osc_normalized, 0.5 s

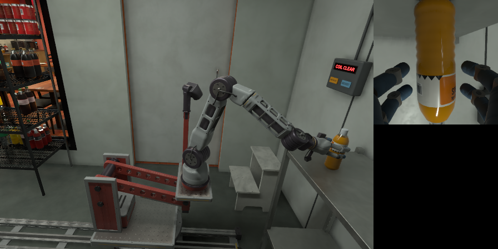R 937 -171 956, 93 25 -25, -26 96 0, 72, tips 18 -44 146, 18 44 146, -18 45 146, -18 -44 146. Base. Camera 259 -1010 1398, -1 92 -39, 100 3 3

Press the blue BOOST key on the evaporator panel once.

[-0.477, -0.067, 0.211, 0.003, -0.016, -0.020, -0.14, 0.000, 0.000, 0.000, 0.000, 0.000, 0.000, 0.000, 0.000, 0.000, 0.000, 0.000, 0.000, 0.000, 0.000, 0.000]
